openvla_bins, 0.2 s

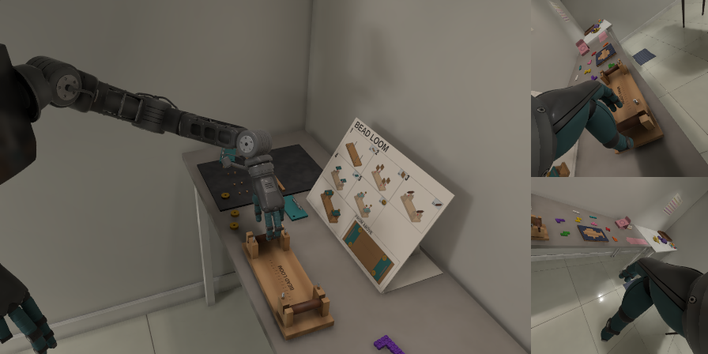R -368 226 676, 0 83 56, 85 30 -43, 96, tips 15 -12 123, 24 105 124, 6 106 125, -10 40 66. L -1 131 1193, -2 83 55, -44 -51 75, 63, tips 15 -7 124, 23 -86 125, 6 -86 126, -10 -40 66. Base. Camera 866, 0 -83 -56

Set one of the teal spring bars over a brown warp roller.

128 128 128 128 128 128 255 128 128 128 128 128 128 128 128 128 128 128 128 117 115 136 129 94 104 169 128 128 128 128 128 128 128 128 128 128 128 128 128 128 128
